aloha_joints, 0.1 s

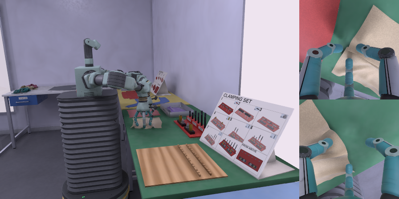R joints 106 67 -122 126 -127 94 6, 371 -367 33, -1 -12 -99, -91 -40 6, 78, tips 0 -47 147, 40 23 147, -41 24 146. L joints 85 -10 -95 80 121 -112 -89, 429 -129 31, 2 12 -99, 81 -58 -6, 33, tips 0 25 145, 20 -12 145, -21 -12 145. Torso joints 302. Base. Camera 175 -1733 486, 17 96 -20, 98 -18 -3
[1.484, -0.178, -1.654, 1.391, 2.120, -1.961, -1.549, 0.23, 0.000, 0.025, 0.145, 0.020, -0.012, 0.145, -0.021, -0.012, 0.145, 1.850, 1.174, -2.129, 2.195, -2.211, 1.644, 0.109, 0.55, 0.000, -0.047, 0.147, 0.040, 0.023, 0.147, -0.041, 0.024, 0.146, 0.302, 0.000, 0.000, 0.000]

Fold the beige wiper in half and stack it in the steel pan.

[1.472, -0.179, -1.657, 1.387, 2.106, -1.956, -1.553, 0.21, 0.000, 0.025, 0.146, 0.021, -0.011, 0.145, -0.021, -0.012, 0.145, 1.850, 1.174, -2.129, 2.195, -2.211, 1.644, 0.109, 0.55, 0.000, -0.046, 0.147, 0.041, 0.023, 0.147, -0.041, 0.023, 0.146, 0.302, 0.000, 0.000, 0.000]
